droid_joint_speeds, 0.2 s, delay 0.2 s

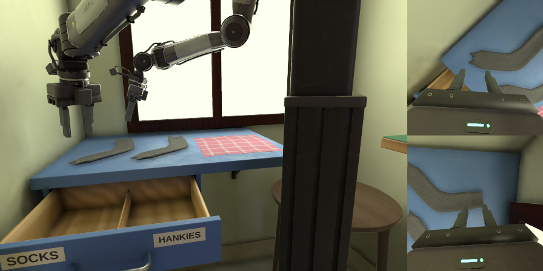R joints 12 10 -9 72 -41 -58 2, 538 -154 835, 26 21 -94, 72 -69 5, 33. L joints -3 2 -18 89 -3 -74 14, 454 103 837, 18 -6 -98, -12 -99 4, 47. Torso joints 895. Base. Camera -119 482 941, 46 -86 -21, -88 -47 -3

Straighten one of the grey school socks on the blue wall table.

[0.02, 0.00, 0.00, -0.04, 0.00, 0.01, -0.01, 0.70, 0.02, -0.01, 0.00, -0.03, 0.00, 0.00, 0.00, 0.57, 0.000, -0.003, 0.002, 0.00]
